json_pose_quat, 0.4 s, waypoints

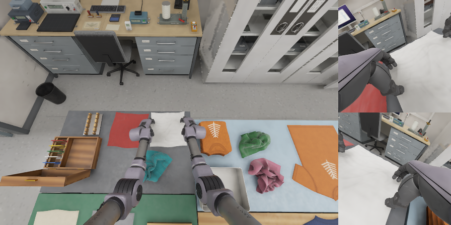R 526 -114 838, -1 25 -97, 100 5 0, 60, tips 15 9 124, 24 84 125, 5 85 125, -11 40 66, -27 38 60. L 524 113 836, -2 -24 -97, -100 6 0, 60, tips 15 -10 124, 24 -84 125, 5 -85 125, -11 -40 66, -27 -38 59. Base. Camera 220 -2 1772, 41 -1 -91, -3 -100 0
{"right": {"position": [0.526, -0.114, 0.838], "rotation": [0.090, -0.684, -0.719, -0.086], "gripper": 0.060, "thumb": [0.015, 0.009, 0.124], "index": [0.024, 0.084, 0.125], "middle": [0.005, 0.085, 0.125], "ring": [-0.011, 0.040, 0.066], "little": [-0.027, 0.038, 0.060]}, "left": {"position": [0.524, 0.113, 0.836], "rotation": [0.088, 0.679, -0.724, 0.082], "gripper": 0.060, "thumb": [0.015, -0.010, 0.124], "index": [0.024, -0.084, 0.125], "middle": [0.005, -0.085, 0.125], "ring": [-0.011, -0.040, 0.066], "little": [-0.027, -0.038, 0.059]}, "base": [0.000, 0.000, 0.000]}

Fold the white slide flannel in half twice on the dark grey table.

{"right": {"position": [0.526, -0.114, 0.817], "rotation": [0.063, -0.684, -0.722, -0.086]}, "left": {"position": [0.526, 0.112, 0.816], "rotation": [0.063, 0.680, -0.726, 0.085], "thumb": [0.015, -0.009, 0.124], "ring": [-0.012, -0.040, 0.066]}}
